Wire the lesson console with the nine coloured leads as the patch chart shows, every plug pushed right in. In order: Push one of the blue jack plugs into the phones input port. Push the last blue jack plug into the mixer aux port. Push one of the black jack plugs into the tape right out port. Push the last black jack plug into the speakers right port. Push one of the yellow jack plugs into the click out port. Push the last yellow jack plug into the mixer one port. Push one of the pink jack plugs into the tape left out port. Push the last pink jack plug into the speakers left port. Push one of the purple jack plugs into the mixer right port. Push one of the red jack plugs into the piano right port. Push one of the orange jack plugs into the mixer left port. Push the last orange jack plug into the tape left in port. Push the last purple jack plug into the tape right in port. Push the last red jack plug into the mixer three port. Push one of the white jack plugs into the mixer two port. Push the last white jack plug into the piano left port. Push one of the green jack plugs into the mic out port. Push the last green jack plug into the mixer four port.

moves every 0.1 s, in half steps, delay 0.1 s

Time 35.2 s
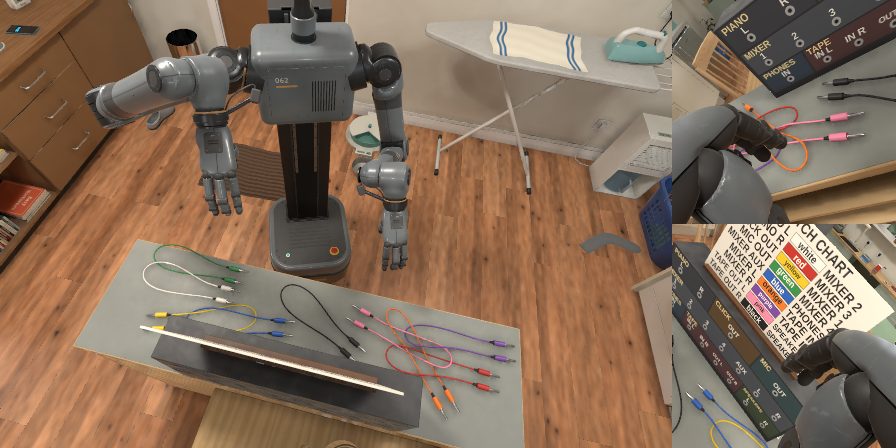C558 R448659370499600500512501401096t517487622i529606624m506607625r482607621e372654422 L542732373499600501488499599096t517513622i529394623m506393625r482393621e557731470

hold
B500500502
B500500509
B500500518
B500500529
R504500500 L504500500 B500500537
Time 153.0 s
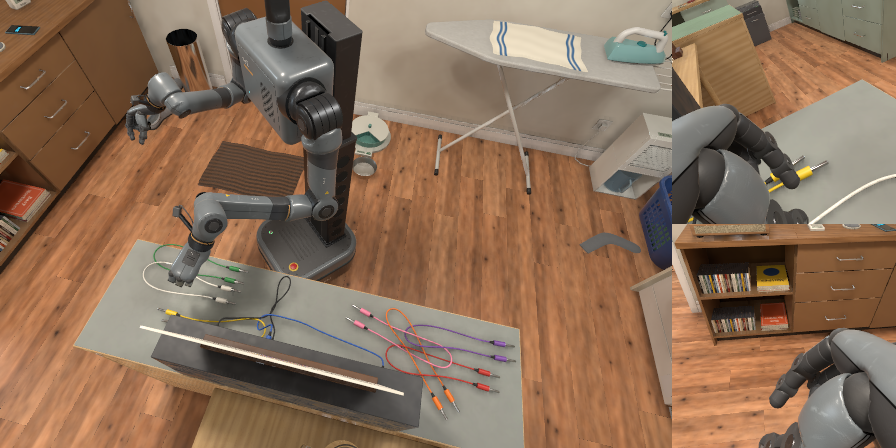C558 R340729469479583448420515558011t517527624i525565625m506544575r487540567e419732542 L399744354467594509527500596008t517473623i525440624m506456574r487460566e495734413

L512520467509468515500e507500500
L512518467507468514500e503500502
L511520469509468513500e504500498
L511520469510466514500e499500497
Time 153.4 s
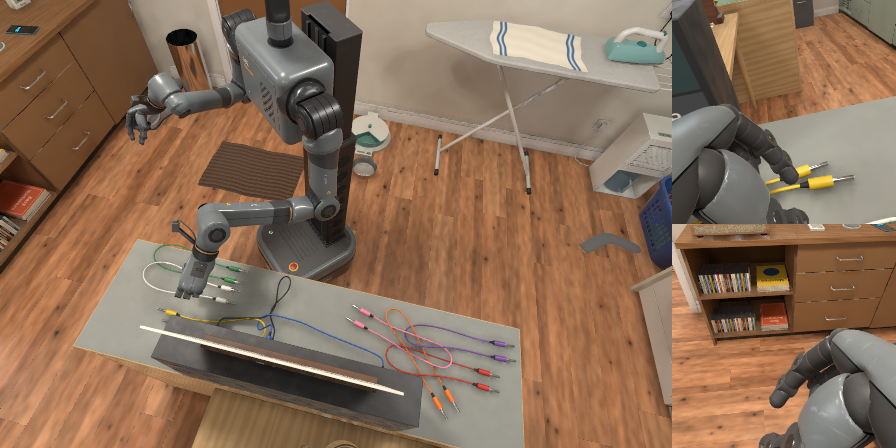C558 R340729469479583448420515558011t517527624i525565625m506544575r487540567e419732542 L401748345454589506501494600011t517473624i525435625m506456575r487460567e497734413

L509522468509468513500e492502505
L509524468507472512500e492500505
L508528469505478510500e499498497
L508534472503488507500
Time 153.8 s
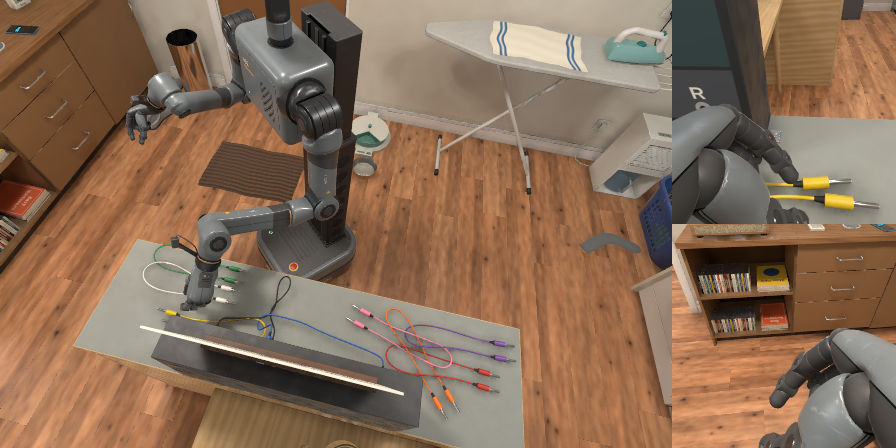C558 R340729469479583448420515558011t517527624i525565625m506544575r487540567e419731542 L403753338446584500479487597011t517473624i525434625m506456575r487460567e496733413

L508534477501494503500
L504524483
L501512491
hold
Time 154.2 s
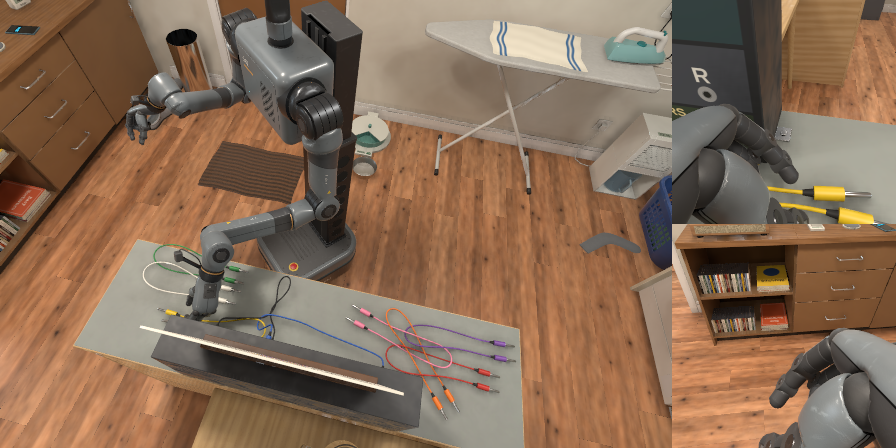C558 R340729469479583448420515558011t517527624i525565625m506544575r487540567e419732542 L404759334444583498475485596011t517473624i525434625m506456575r487460567e496733413

hold
hold
L500508488501508498500t500504500i501496500
L498516477501514498500
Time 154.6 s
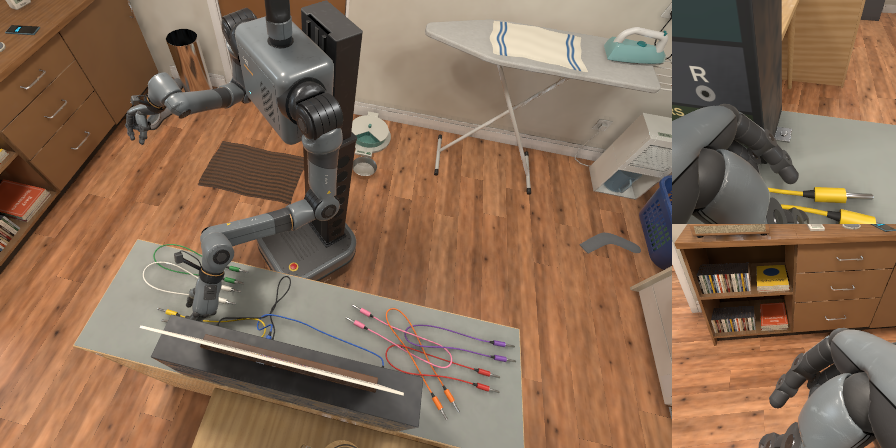C558 R340729469479583448420515558011t517527624i525565625m506544575r487540567e419732542 L404760333444583499477485596013t517474624i525434625m506456575r487460567e496733412

L492520476500514500500
L486524484500510500500
L487524491
L488518500
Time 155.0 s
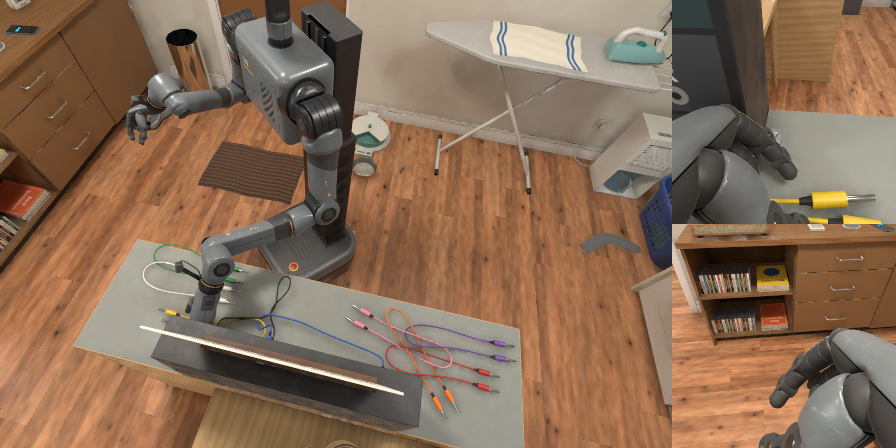C558 R340729469479583448420515558011t517527624i525565625m506544575r487540567e419732542 L402765330444583504485485598017t517477624i526431625m506456575r487460567e496732408

L490516501
L490516501
L486510500
L480504501
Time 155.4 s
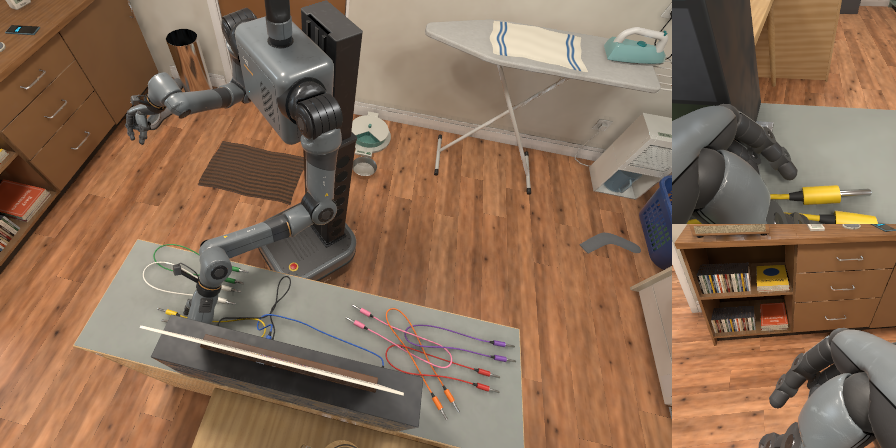C558 R340729469479583448420515558011t517527624i525565625m506544575r487540567e419732542 L399768330445583504485485598017t517477624i526430625m506456575r487460567e493732408

L479500503
L483500504
L490500501
hold
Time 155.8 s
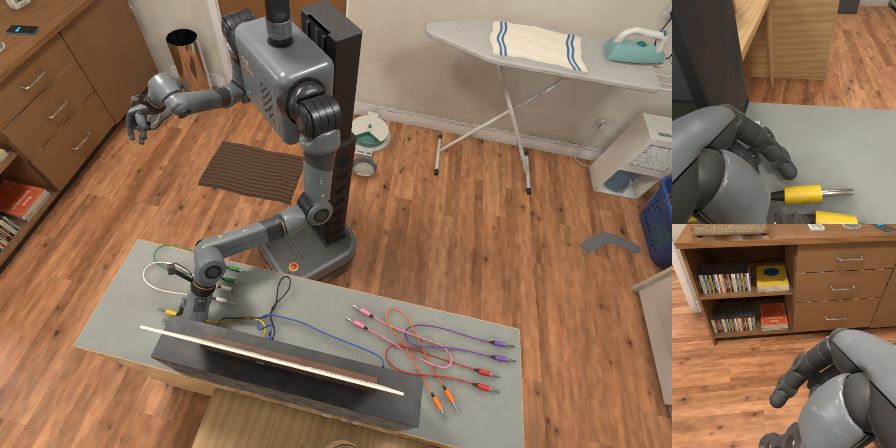C558 R340729469479583448420515558011t517527624i525565625m506544575r487540567e419732542 L396769330445583504485485598017t517477624i526430625m506456575r487460567e490732408

L500500500
hold
hold
L500502500
L500506500
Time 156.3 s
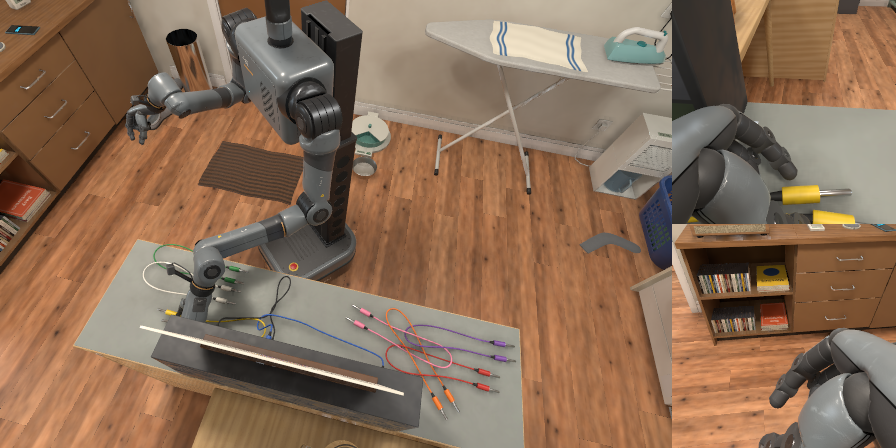C558 R340729469479583448420515558011t517527624i525565625m506544575r487540567e419732542 L396769330444583504485485598017t517477624i526430625m506456575r487460567e490732408

L500508500
L500506500
hold
hold
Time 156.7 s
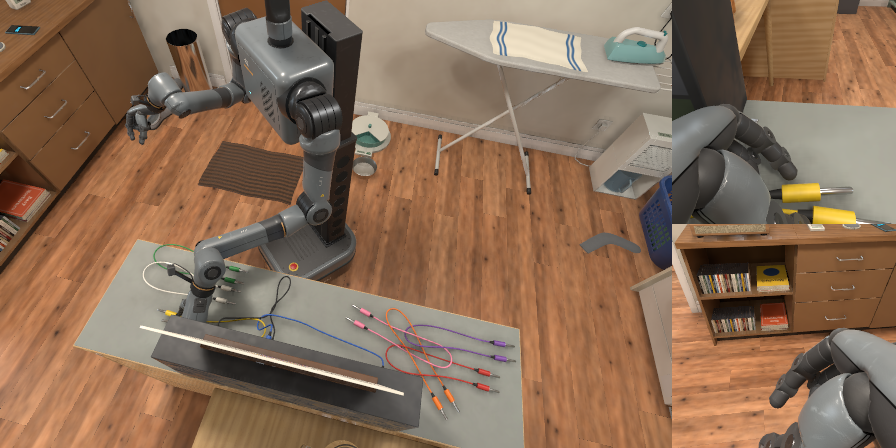C558 R340729469479583448420515558011t517527624i525565625m506544575r487540567e419732542 L396770330444583504485486598017t517477624i526431625m506456575r487460567e490732408

Lt500495499i500502500
Lt500493499i500504500
Lt500494500
Li500505500
Lt500497500i500505500
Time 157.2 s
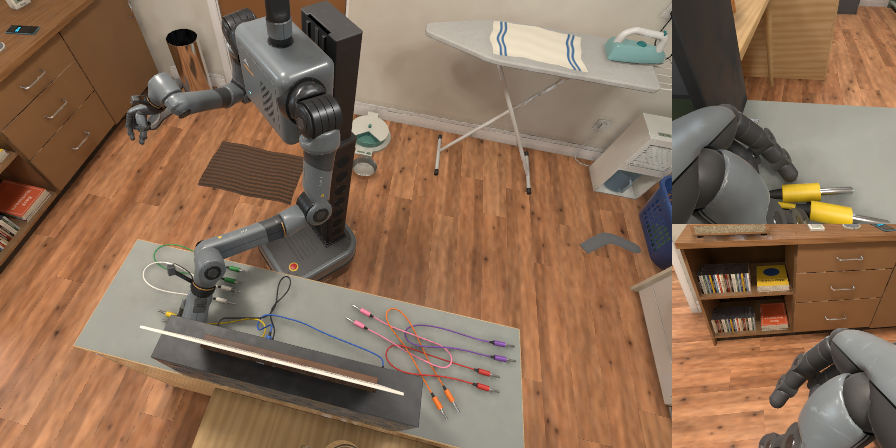C558 R340729469479583448420515558011t517527624i525565625m506544575r487540567e419732542 L396770330444583503485486598010t517471623i525433625m506456575r487460567e490732408

Lt500496500i500505500
L500502500t500499500i500501500r500500499
Lt500494498i499506498m500500499r500500498
Lt501489497i499511497m500500497r500500497
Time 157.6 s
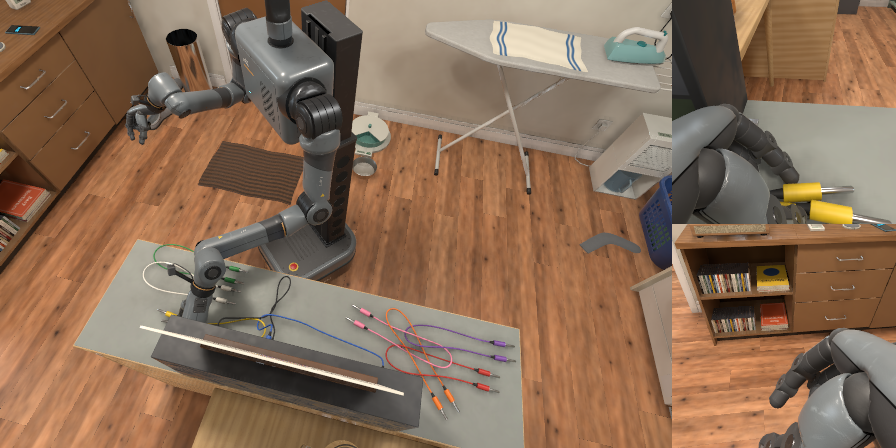C558 R340729469479583448420515558011t517527624i525565625m506544575r487540567e419732542 L396770330444583503485486598008t517470624i525436625m506456575r487460567e490732408

Lt501488497i499512497r500500497
Lt501491498i499508498m500500497r500500497
Lt501495499i500505499m500500497r500500497
Lt501494498i499506498m500500497r500500497
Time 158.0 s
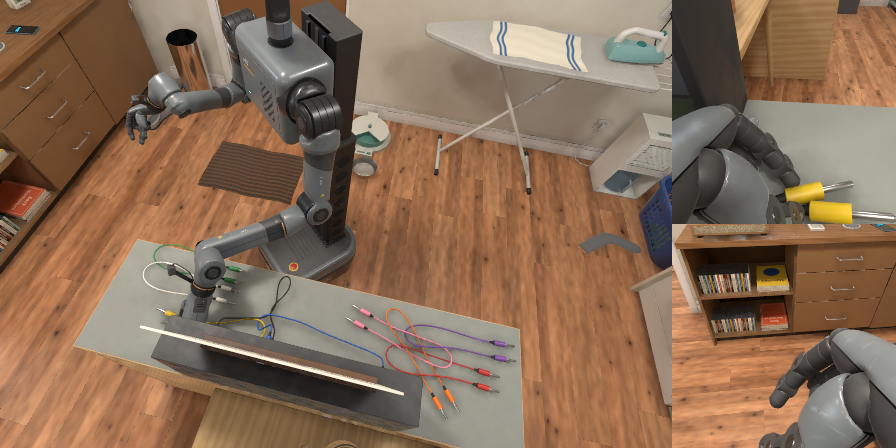C558 R340729469479583448420515558011t517527624i525565625m506544575r487540567e419732542 L396770330444583504485485598002t516466623i525440625m506456572r487460563e490732408

Lt501493498i499507498m500500497r500500497
Lt501491498i499508497m500500497
Lt501490498i499509497m500500497r500499498
Lt502489497i499510496
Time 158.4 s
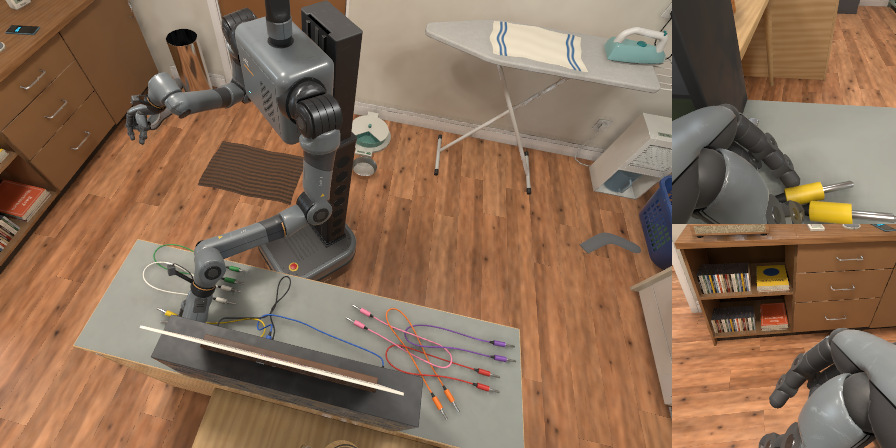C558 R340729469479583448420515558011t517527624i525565625m506544575r487540567e419732542 L396770330444583504485485598002t516466623i525440625m506456568r487460560e490732408

Lt502488496i499511496r500498499
L500502500t502487496i499513496r500499500
Lt502486495i499513495
L500500500t503485495i499514494
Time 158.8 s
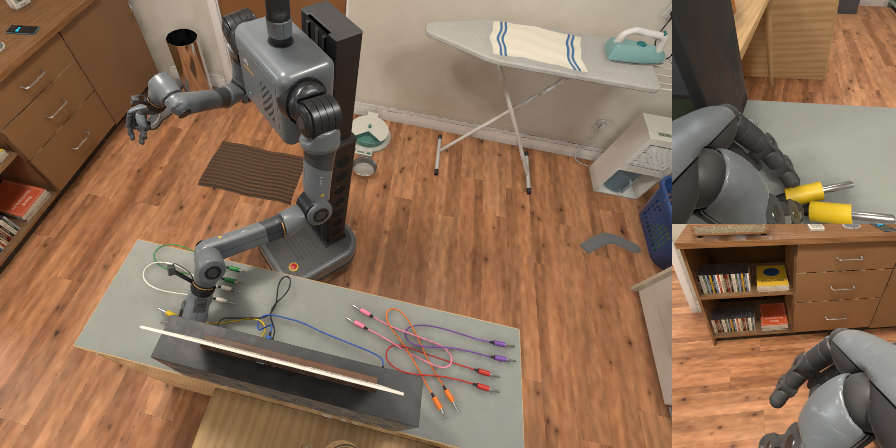C558 R340729469479583448420515558011t517527624i525565625m506544575r487540567e419732542 L396770330444583504485485598000t516465623i525441625m506456566r487458559e490732408

Lt503484495i499516494m500500499r500500499
L501496498t503483494
L503488499t503482494i498517493m500499498
L507472500e510498492
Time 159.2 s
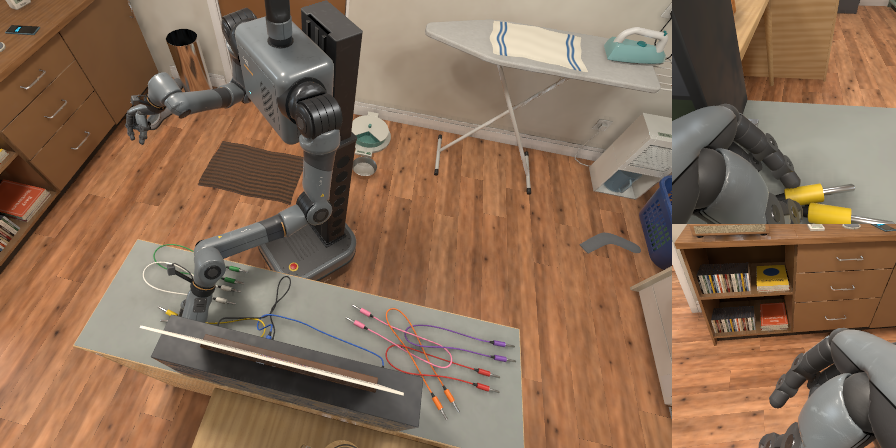C558 R340729469479583448420515558011t517527624i525565625m506544575r487540567e419732542 L396769330445583504485485598000t515464623i525442624m506456565r487458558e490732408

L510460499
L510452499t505483494i498518493r500499499
L510452499
L507464500
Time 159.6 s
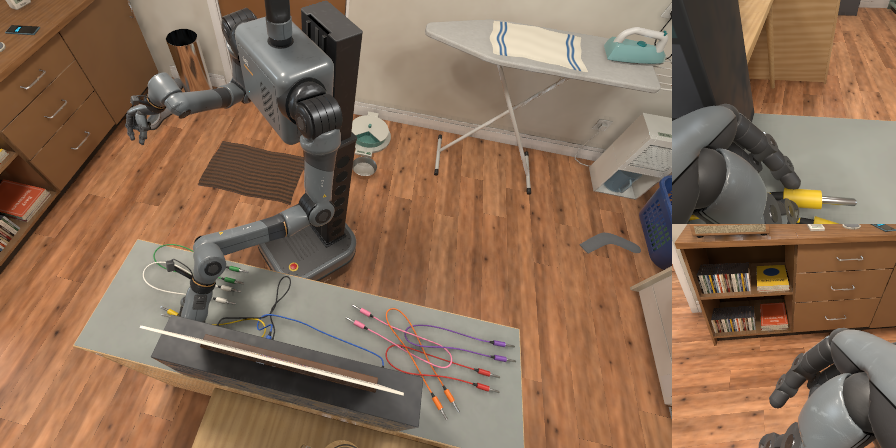C558 R340729469479583448420515558011t517527624i525565625m506544575r487540567e419732542 L398762330444583504484485598000t513463622i524442624m506455564r487458557e492732407

L504478500
L503490499
hold
L500500500
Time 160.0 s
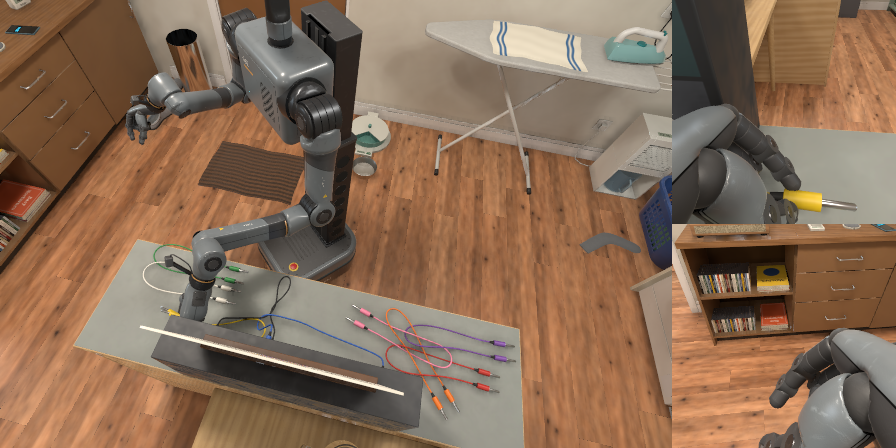C558 R340729469479583448420515558011t517527624i525565625m506544575r487540567e419732542 L399756330444583504485485598000t512463622i524443625m506455564r486457557e493732406

hold
L501498503
L507492507500496500500
L519486515500488500500
L534474524500478500500
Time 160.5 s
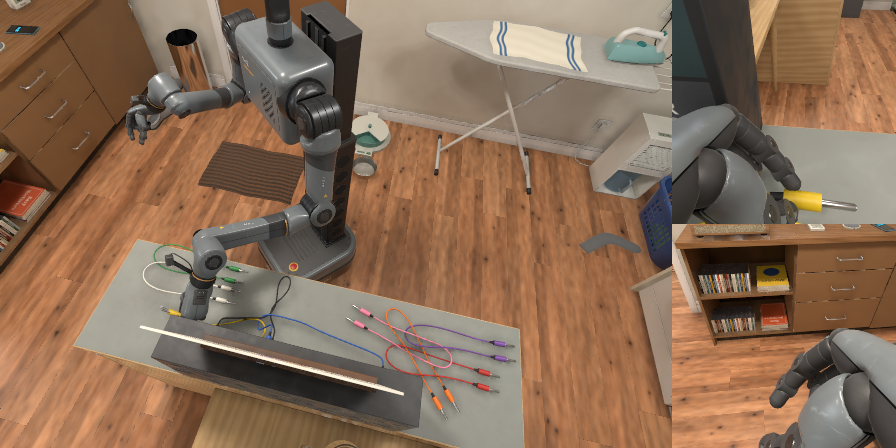C558 R340729469479583448420515558011t517527624i525565625m506544575r487540567e419732542 L401755331444583501481485597000t512463622i524443625m506455564r486457557e493732408

L549468531500470500500e518510535
L556468531500466500500e532504521
L556474527500464500500e530502517
L558478521500462500500e516504522
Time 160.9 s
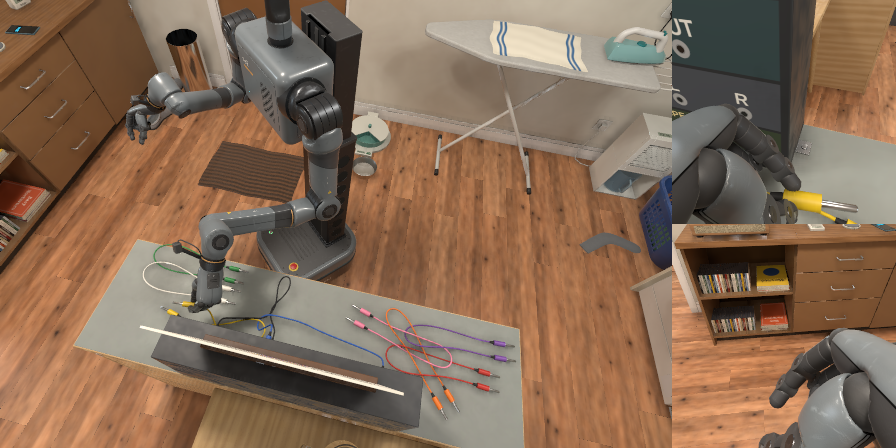C558 R340729469479583448420515558011t517527624i525565625m506544575r487540567e419732542 L410749336445583490461486591000t512462622i524444624m506455564r486457557e497733413

L557482518502462501500t504488496m500500499e515502517
L556484517502462501500i499510495e520498506
L554482516500462500500t503503503i500497503m500501511r500503510e512500508
L534490510500476500500t503503503
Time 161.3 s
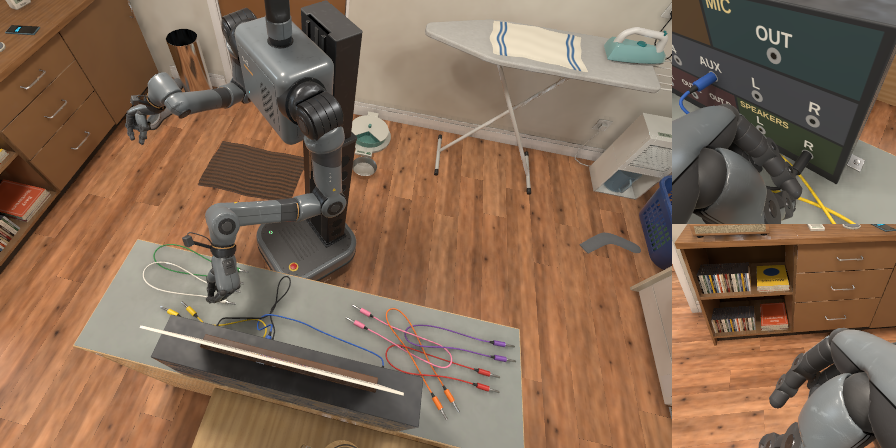C558 R340729469479583448420515558011t517527624i525565625m506544575r487540567e419732542 L424744340451583473435485574000t514457622i524449623m506456566r487458559e502734417

Lt503501502i500500502
L500500500501498498500t502496499i500505498r500500502
Lt502487495i499514494m500500498r500499498
Lt502489496i499511495m500500497r500500497
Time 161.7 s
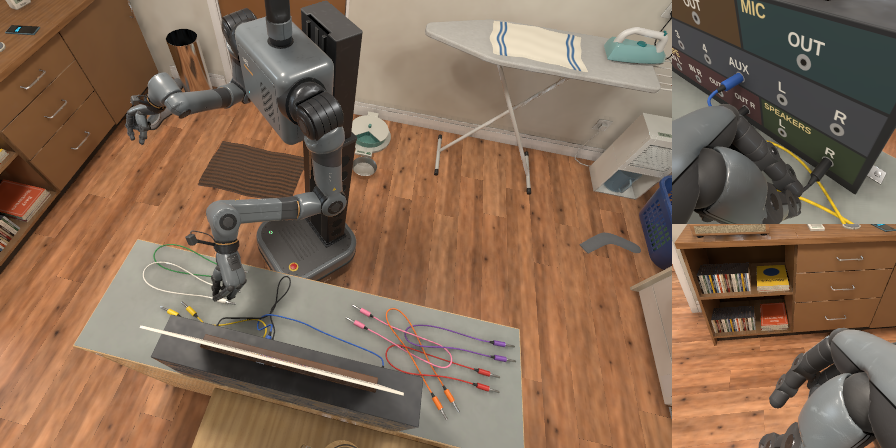C558 R340729469479583448420515558011t517527624i525565625m506544575r487540567e419732542 L426744340452583472432485572000t516458623i524449624m506456574r487460566e501734417

L500500500500502500500t502493498i500507498
L497502501500506500500t502501499i500500499m500501500r500501500
L494504501500512500500t501511500i501490500m500500502r500500502
L492508502500522500500t501516500i501485500m500500503r500500503
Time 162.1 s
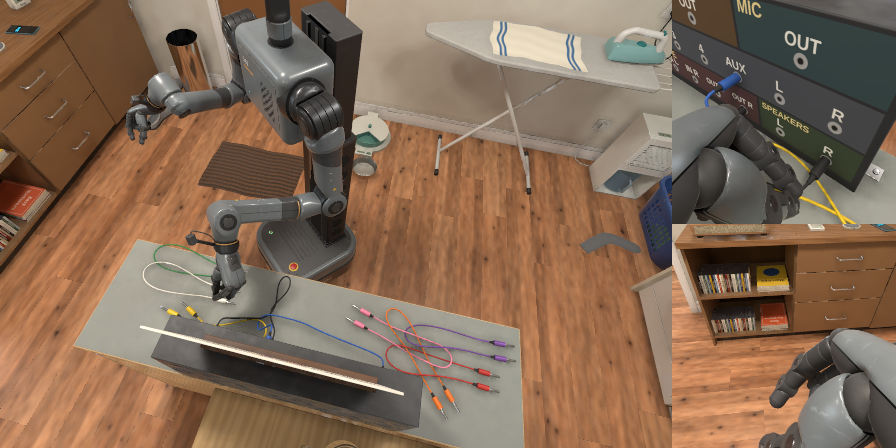C558 R340729469479583448420515558011t517527624i525565625m506544575r487540567e419732542 L425744340451583473434485574000t516459623i524448625m506456572r487460564e502734417

L487512501500530500500
L484514502500534500500
L482514503500536500500t500502500i500498500
L484516502500538500500e535488482
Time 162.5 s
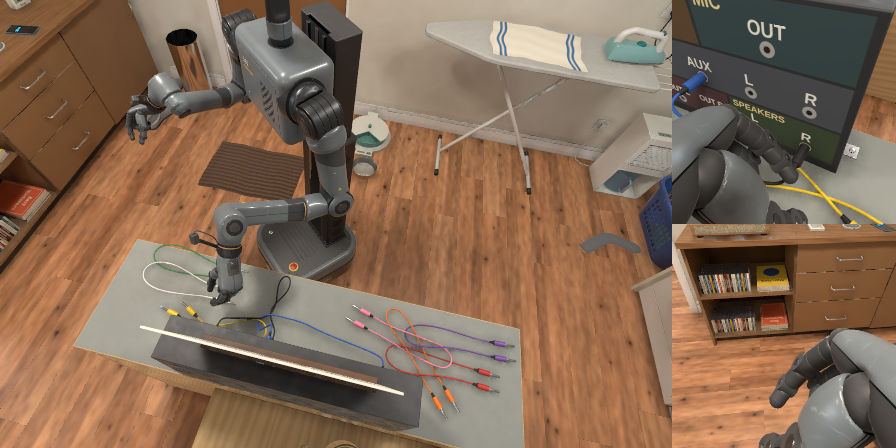C558 R340729469479583448420515558011t517527624i525565625m506544575r487540567e419732542 L421747341446583487455485588012t516473623i525434625m506456575r487460567e508733416

L483516501500538500500e535486479
L482514503500536500500e529486481
L482516503500536500500e526488478
L482516503500538500500
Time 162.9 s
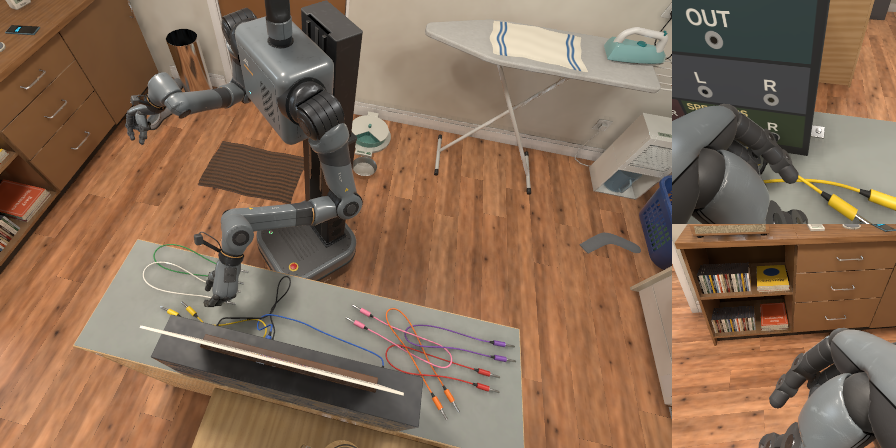C558 R340729469479583448420515558011t517527624i525565625m506544575r487540567e419732542 L418751342444583502481485597012t516473623i525434625m506456575r487460567e515730411

L483514501500538500500
L483514501500538500500
L482516503500538500500
L479514503500536500500
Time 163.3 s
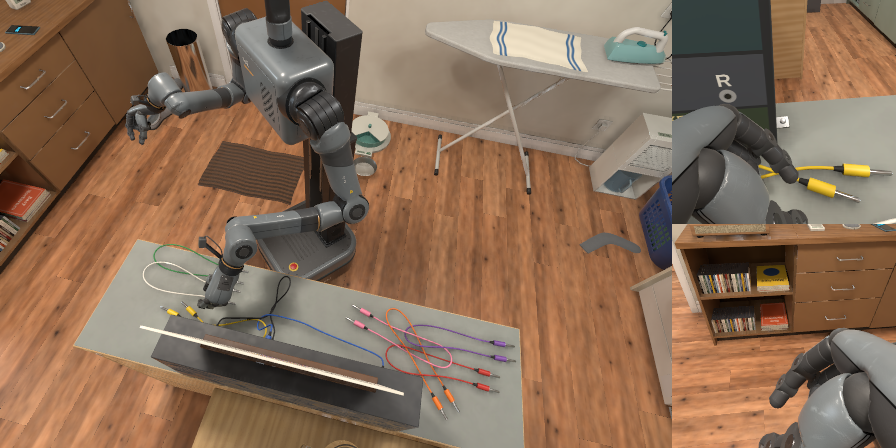C558 R340729469479583448420515558011t517527624i525565625m506544575r487540567e419732542 L414754343447583517509485598012t516473623i525434625m506456575r487460567e519726405

L480514501500536500500
L480516501500538500500
L483516501500536500500
L482516495502532501500e500474455
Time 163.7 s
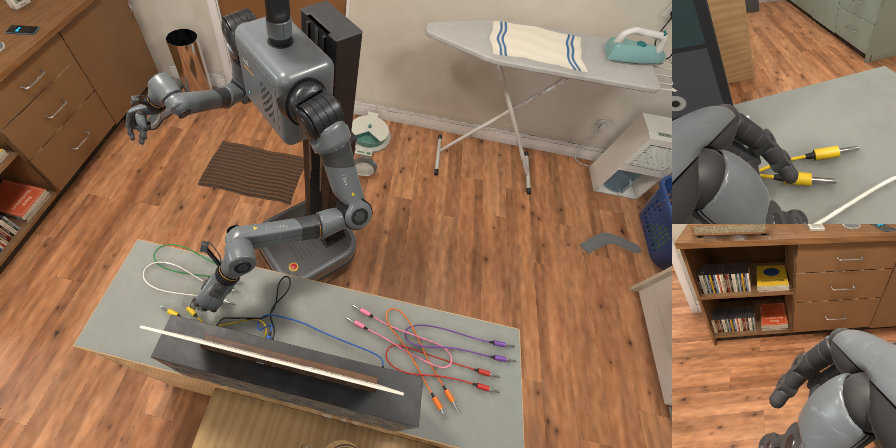C558 R340729469479583448420515558011t517527624i525565625m506544575r487540567e419732542 L410758344454583531535485592012t516473623i525434625m506456575r487460567e520722397

L481516488502526501500
L485518476500518500500
L489518469500510500500
L494514472
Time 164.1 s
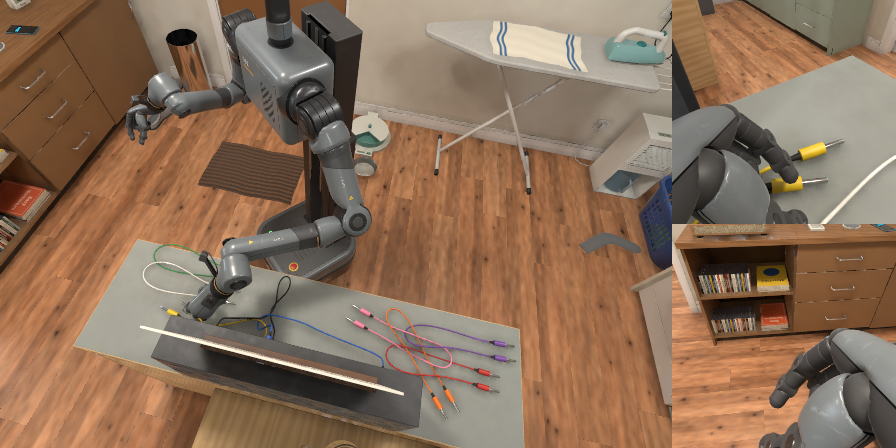C558 R340729469479583448420515558011t517527624i525565625m506544575r487540567e419732542 L407761341458583537548485587012t516473623i525434625m506456575r487460567e518719390

L496508481
hold
hold
hold
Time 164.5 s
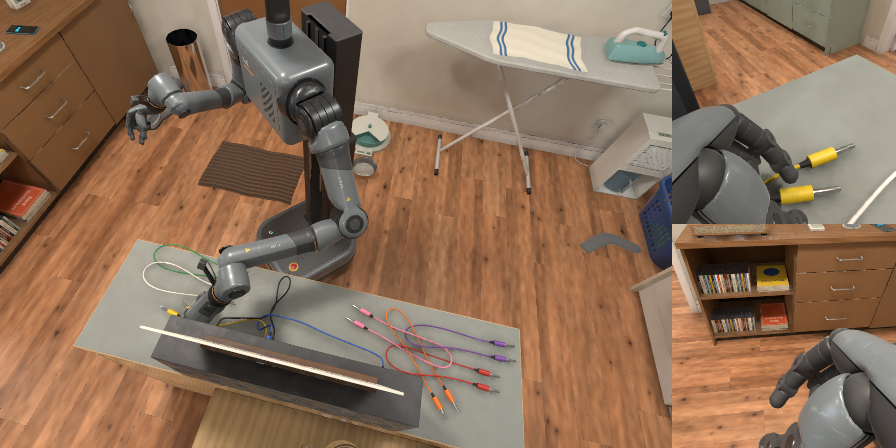C558 R340729469479583448420515558011t517527624i525565625m506544575r487540567e419732542 L406763337459583538548485586012t516473623i525434625m506456575r487460567e516718388

L492502497495492497500
L486504496491486492500t501498500i500502500
L481510500493486493500
L480518506496490495500t501492499i499508498m500500498r500500498
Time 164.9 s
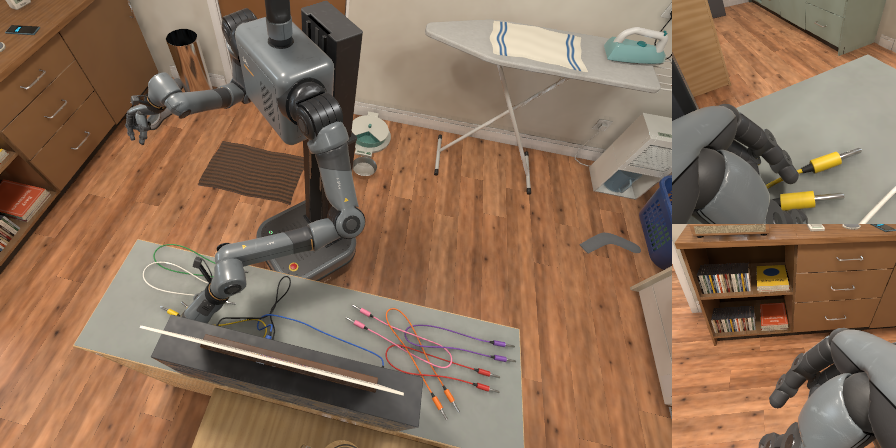C558 R340729469479583448420515558011t517527624i525565625m506544575r487540567e419732542 L404764337459586531541487590010t517472623i525435625m506456575r487460567e512720389

L487520506497494498500t500500501i500501500m500500501r500499500
L492518505t500495499i499506499m500500499r500500499
L495518504500500500500t499501501i500498501m500500501r500500501
L498516503t500495499i500504499m500500499r500500499
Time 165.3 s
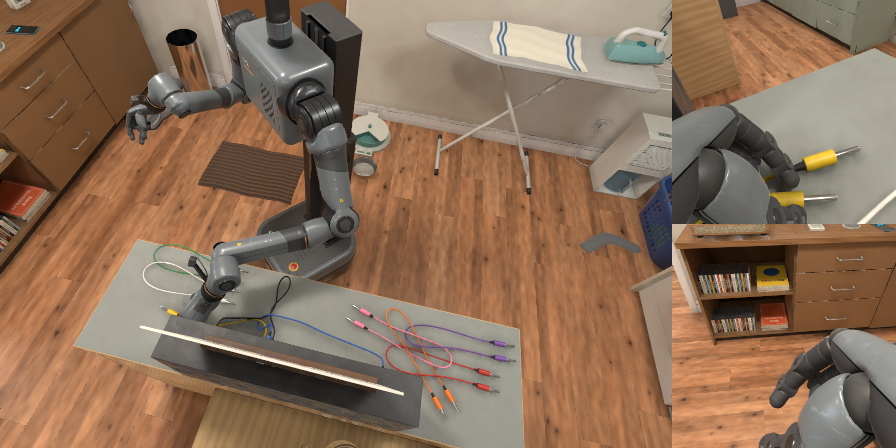C558 R340729469479583448420515558011t517527624i525565625m506544575r487540567e419732542 L401768338460587529539488591003t517468623i525440624m506456574r487460566e509722391

L505510496t500502501i500497501m500500501r500500501
L514504490
L518502488t500503501i500497501
L514500490
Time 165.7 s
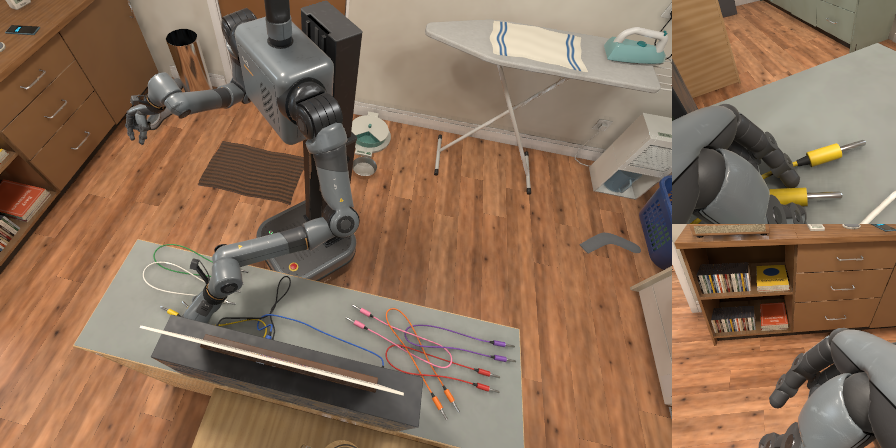C558 R340729469479583448420515558011t517527624i525565625m506544575r487540567e419732542 L403770336460587529539487591006t517469624i525438625m506456575r487460567e511722391

L507498493
hold
hold
hold
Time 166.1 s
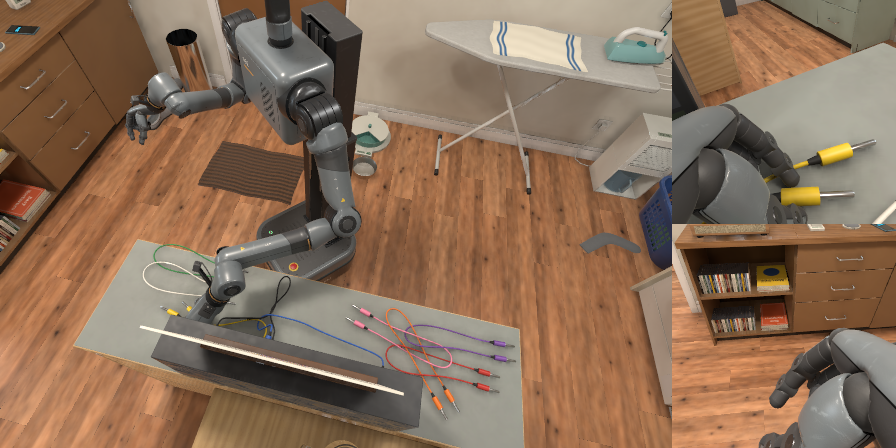C558 R340729469479583448420515558011t517527624i525565625m506544575r487540567e419732542 L404769335460587529539487591007t517470624i525438625m506456575r487460567e511722391

L500504500
L500508500
L499508502
L499510502t500500499
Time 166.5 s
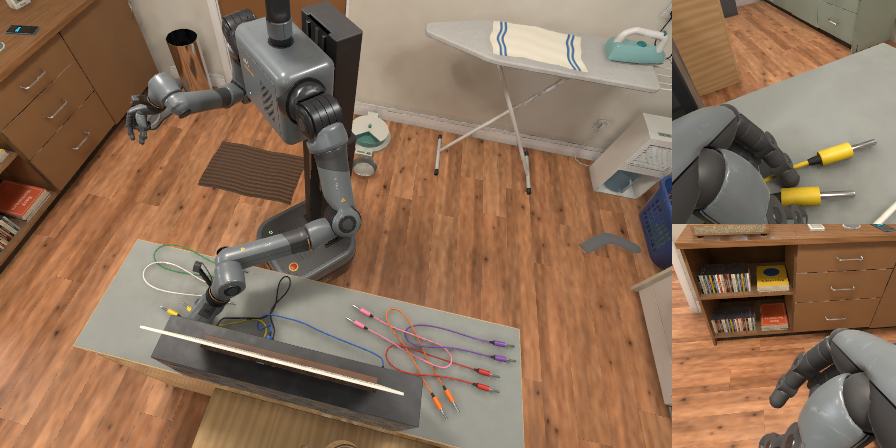C558 R340729469479583448420515558011t517527624i525565625m506544575r487540567e419732542 L404770335459587529539488591007t517470624i525438625m506456575r487460567e511722391

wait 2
Lt500497500i500502500
Lt500496500i500504500
hold
Lt500495500i500505500
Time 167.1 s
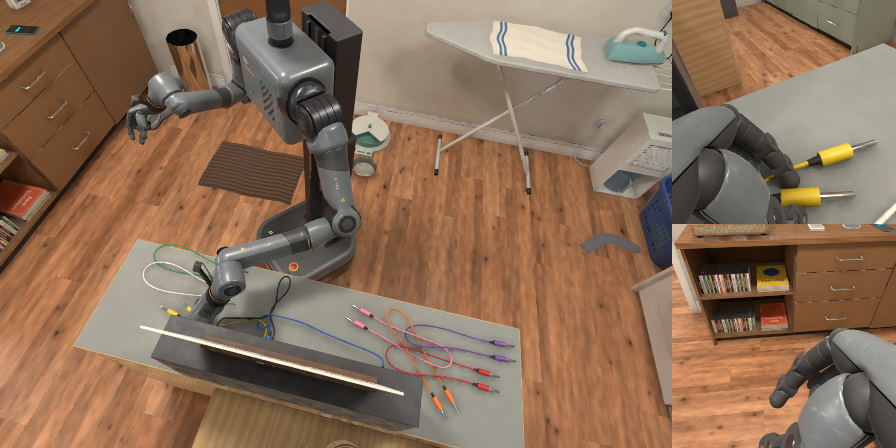C558 R340729469479583448420515558011t517527624i525565625m506544575r487540567e419732542 L404770335459587529539488591005t517469624i525441625m506456575r487460567e511722391

Lt499497500i500501500
Lt500496499i500504499m500500499r500500499
Lt500492497i499507497m500500497r500500497
Lt500489497i499510496
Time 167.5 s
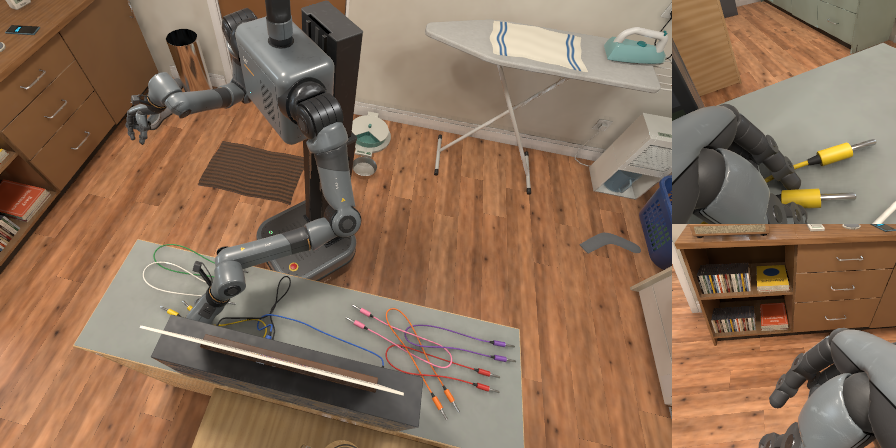C558 R340729469479583448420515558011t517527624i525565625m506544575r487540567e419732542 L404770335459587529539488591003t517469624i524442625m506456574r487460566e511722391

Lm500500497r500500497
Lm500500497r500500497
Lt501489497m500500497r500500497
Lm500500497r500500497
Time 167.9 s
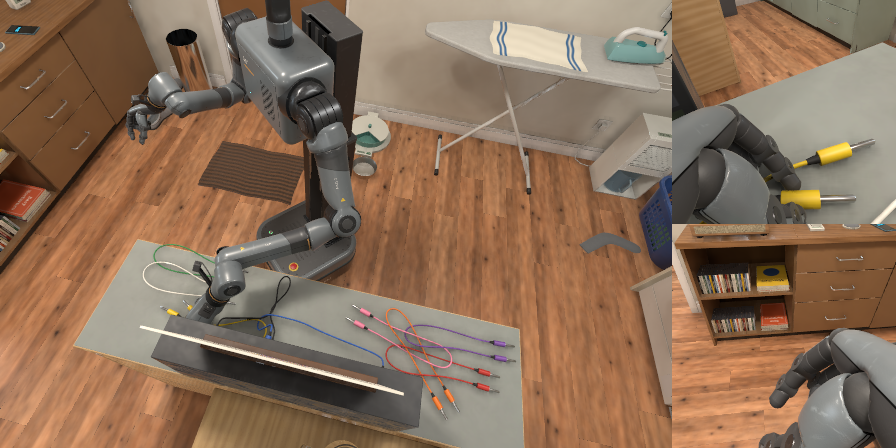C558 R340729469479583448420515558011t517527624i525565625m506544575r487540567e419732542 L404770335459587529539487591002t517468624i524443624m506456570r487460562e511722391

Lm500500497r500500497
Lt501486496i499511496m500500497
L500506500t502480493i498516493m500500497r500499498
L500504500i499517493m500500497
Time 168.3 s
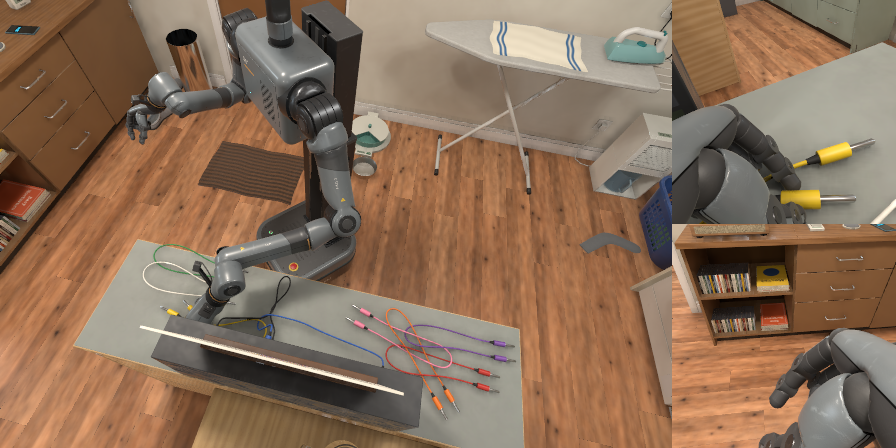C558 R340729469479583448420515558011t517527624i525565625m506544575r487540567e419732542 L404770336460587530539487591002t516468623i524444624m506456566r487459559e511722391

Lt503480493r500499498
L501502498m500499498r500499499
Lr500499499
hold
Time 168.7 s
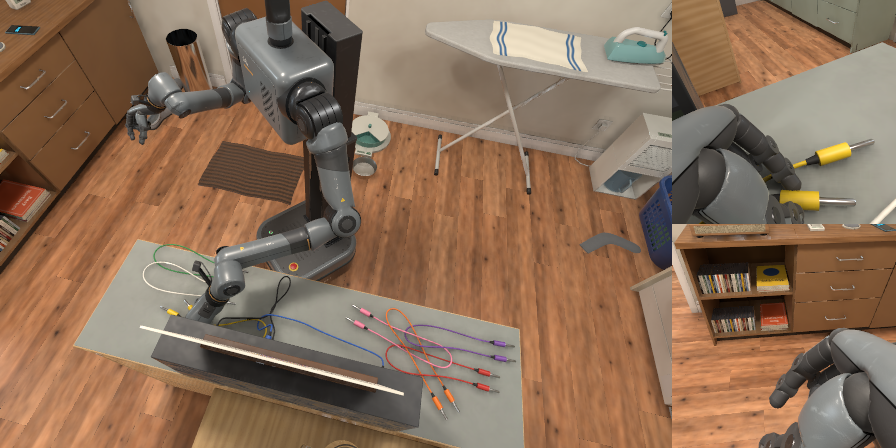C558 R340729469479583448420515558011t517527624i525565625m506544575r487540567e419732542 L404769335460587529539487591001t516467623i524444624m506455564r487458557e511722391

Lt504483494i499516493r500499499
L503500499t504481493i498517492
L504492505
L507484512t504484495i499515494
L508474522t504490498i499509497
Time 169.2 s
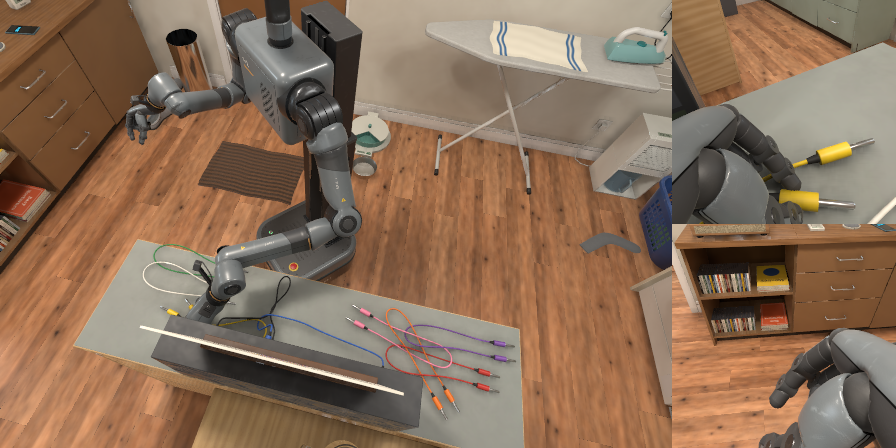C558 R340729469479583448420515558011t517527624i525565625m506544575r487540567e419732542 L405768336460587529539487591000t515466623i524444624m506455563r486457556e512722391

L509468530t504492498i499507497
L507466533t504492498i499508497
L507470530
L505478522
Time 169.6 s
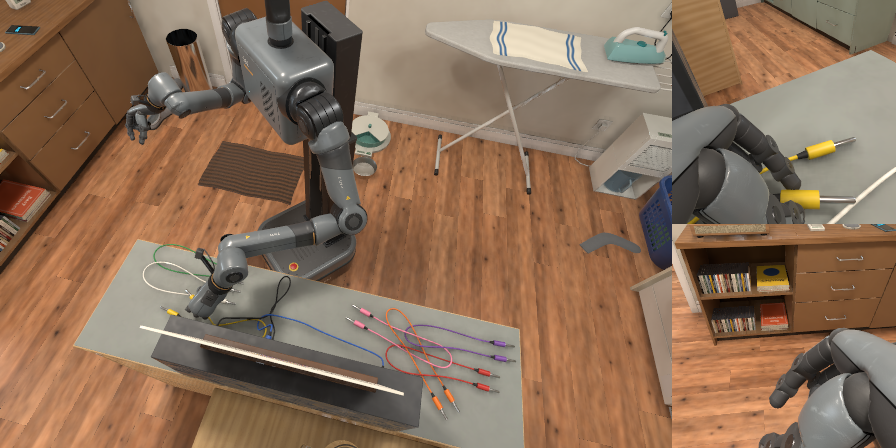C558 R340729469479583448420515558011t517527624i525565625m506544575r487540567e419732542 L407761343460587529539488591002t517467623i524442625m506455563r486457556e516722394

L503488514
hold
L499498502
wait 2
L504496500500496500500
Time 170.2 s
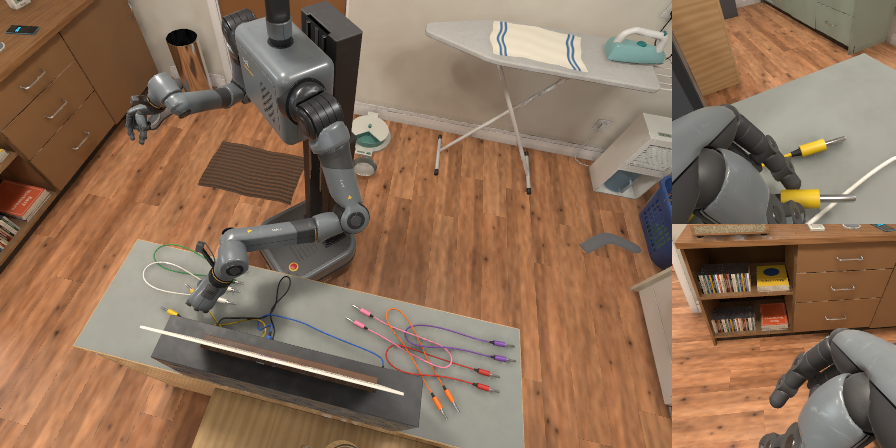C558 R340729469479583448420515558011t517527624i525565625m506544575r487540567e419732542 L407760345460587529539487591002t517467623i524442625m506455563r486457556e517722394

L511494502500490500500
L518492502500478500500
L525488502500470500500
L528484504500466500500t502491497i499510496e509514534
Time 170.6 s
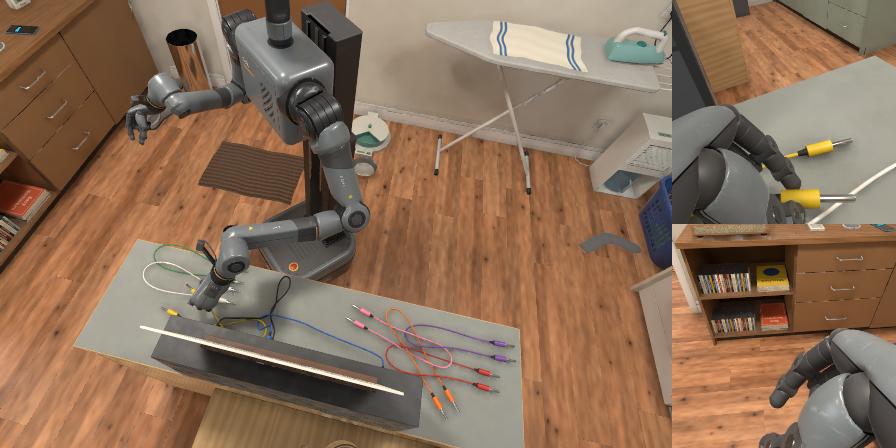C558 R340729469479583448420515558011t517527624i525565625m506544575r487540567e419732542 L410758345457587525528487595002t517467623i524442625m506455563r486457556e518724399

L531482503500462500500e505514537
L531482503500462500500t503489497i499512496e501516539
L531484503500462500500t503486496i499513495e497516538
L531484503500462500500t504484495i499515494e494516534
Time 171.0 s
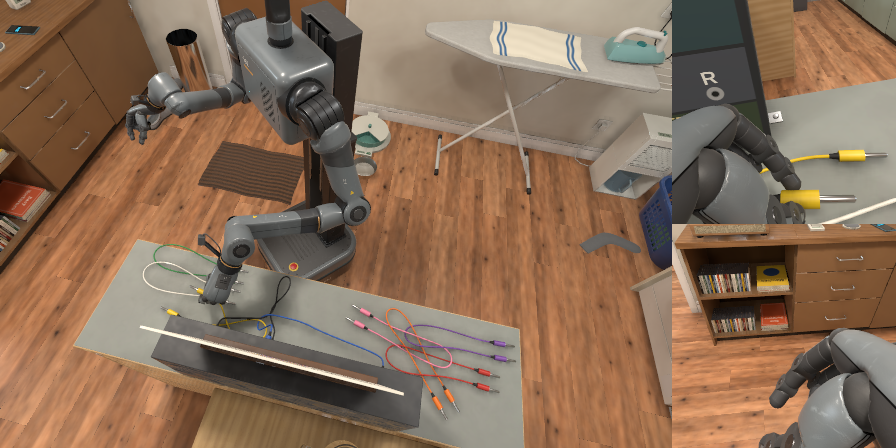C558 R340729469479583448420515558011t517527624i525565625m506544575r487540567e419732542 L416754345452587512502487599002t517467623i524443625m506455563r486457556e519727407

L531484503500462500500t504483494i499517492e491514532
L529484502500462500500t504481493i499519491e488512530
L529484502500462500500e484512525
L528482504500462500500e483512522
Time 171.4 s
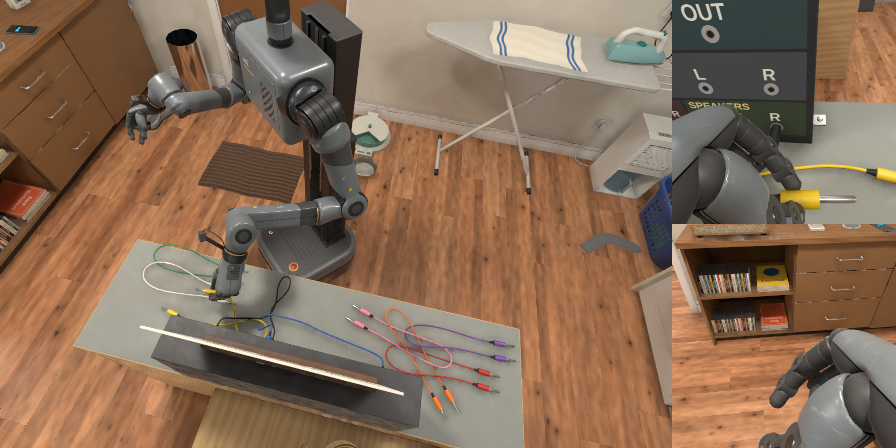C558 R340729469479583448420515558011t517527624i525565625m506544575r487540567e419732542 L423751345450587498473487596001t516466623i524444624m506455563r486457556e516730414

L528482504500462500500
L532482502500462500500
L538482500500462500500
L550480496500462500500
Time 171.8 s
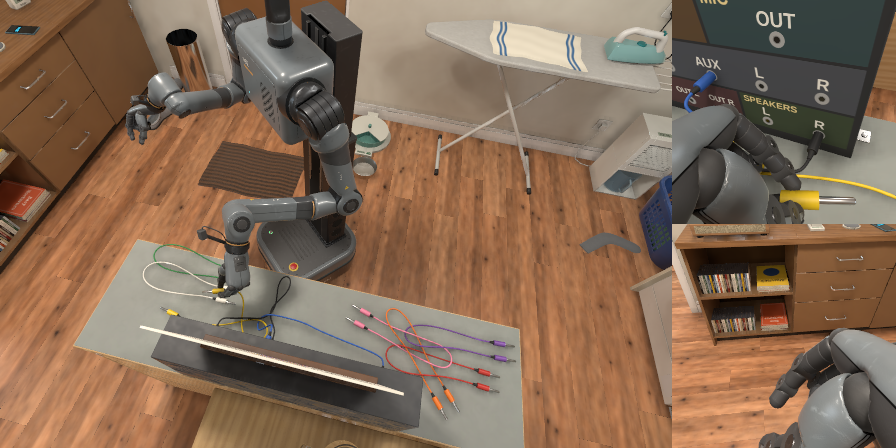C558 R340729469479583448420515558011t517527624i525565625m506544575r487540567e419732542 L429747345452586485451487586000t516466623i524444624m506455563r486457556e513732417

L559476493498462499500
L566476490498462499500e500502512
L569474489499462502500e501502510
L570474488499462502500e498502511
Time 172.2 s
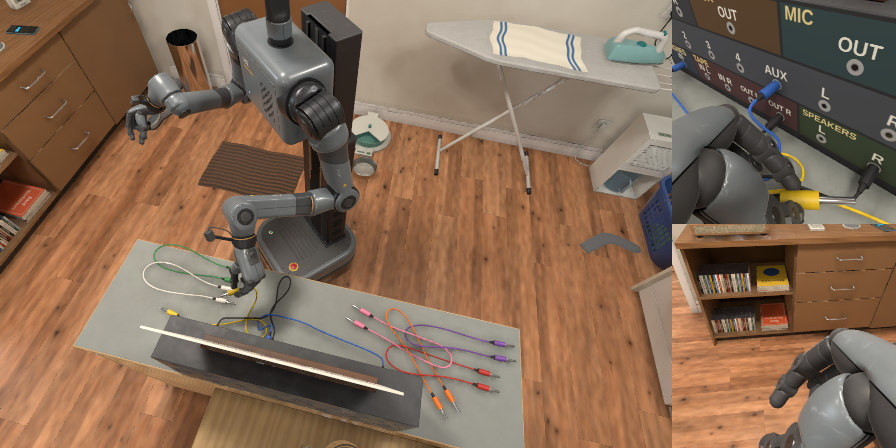C558 R340729469479583448420515558011t517527624i525565625m506544575r487540567e419732542 L443742343459586470426488566000t516466623i524444624m506455563r486457556e512733422

L570474488500462500500e493502507
L570476488500462500500e492502505
L570474488498462499500e490504501
L569474489498462499500t505484495i499515493e489504498
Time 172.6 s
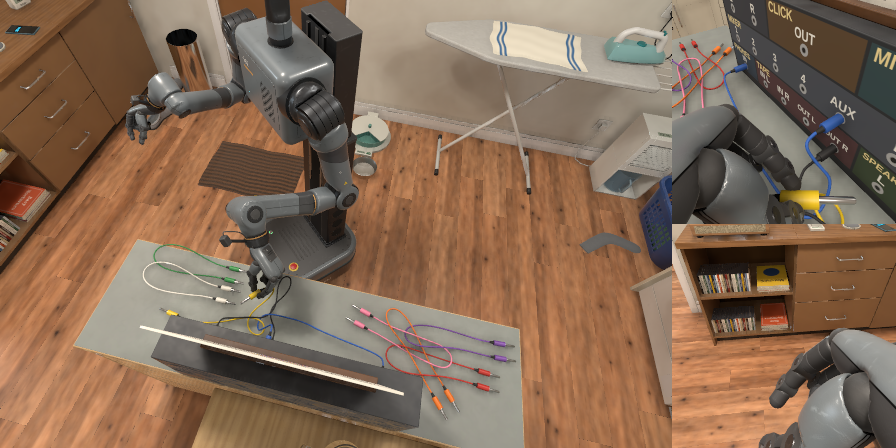C558 R340729469479583448420515558011t517527624i525565625m506544575r487540567e419732542 L459736340468586460411487543000t516466623i524444624m506455563r486457556e510733423

L569474489499462502500t505486496i499514495e488502492
L568474487499462502500t505488496i499512495e484502492
L569474485497462501500t504490497i499510496e458508502
L567476484498462499500t503491497i499510496e435510508
